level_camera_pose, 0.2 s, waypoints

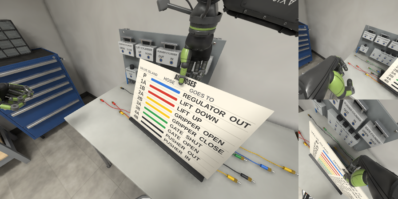R 109 177 302, -20 89 -42, 38 46 80, 0, tips 18 43 124, 21 56 125, 7 53 125, -13 47 120, -28 52 109. L -437 255 293, 77 62 16, 19 1 -98, 15, tips 17 -25 107, 17 -68 108, 6 -44 74, -10 -40 66, -21 -39 60. Base. Camera 1343, 0 65 76, 100 0 0
R527544326480589458538546580000t500500500i500500500m500500500r500500500l500500500 L391564323577562516519501402015t500500500i500500500m500500500r500500500l500500500 B500500500

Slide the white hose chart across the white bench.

R550544323479588457539547579000t499536478i498476488m499488493r501497499 L391564323577562516519501402016i499500500
